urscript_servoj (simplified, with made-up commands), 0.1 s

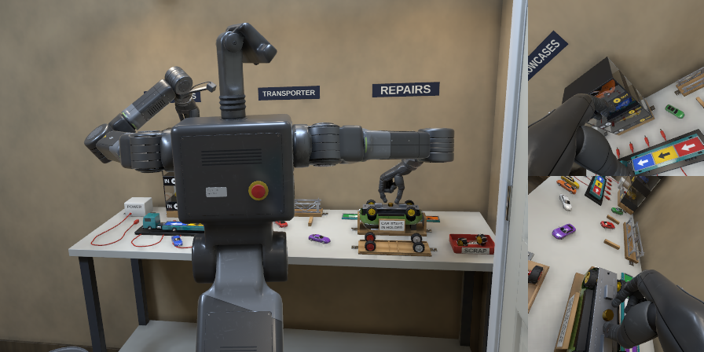R joints 72 74 -83 69 126 -66 -79, 451 -482 114, 0 0 -100, 47 88 0, 13, tips 15 27 125, 15 67 125, 6 43 74, -10 40 66, -21 39 59. L joints 83 43 -49 112 63 -106 53, 475 194 366, 0 0 -100, -100 0 0, 96, tips 15 12 123, 21 -106 124, 4 -106 125, -13 -107 122, -28 -104 102. Torso joints 328. Base. Camera -1241 -144 669, 96 6 -26, 5 -100 -5
right: servoj([1.2552, 1.2864, -1.4418, 1.1963, 2.2037, -1.1590, -1.3791])
right: rq_move(220)
right: set_thumb([0.015, 0.027, 0.125])
right: set_index([0.015, 0.067, 0.125])
right: set_middle([0.006, 0.043, 0.074])
right: set_ring([-0.010, 0.040, 0.066])
right: set_little([-0.021, 0.039, 0.059])
left: servoj([1.4507, 0.7478, -0.8618, 1.9517, 1.0910, -1.8586, 0.9324])
left: rq_move(0)
left: set_thumb([0.015, 0.012, 0.123])
left: set_index([0.021, -0.106, 0.124])
left: set_middle([0.004, -0.106, 0.125])
left: set_ring([-0.013, -0.107, 0.122])
left: set_little([-0.028, -0.104, 0.102])
set_torso([0.328])
set_base([0.000, 0.000, 0.0000])

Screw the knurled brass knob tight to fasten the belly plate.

right: servoj([1.2903, 1.0892, -1.4111, 0.8941, 2.1590, -1.5609, -1.8449])
right: set_index([0.015, 0.066, 0.125])
right: set_ring([-0.010, 0.040, 0.065])
right: set_little([-0.021, 0.040, 0.059])
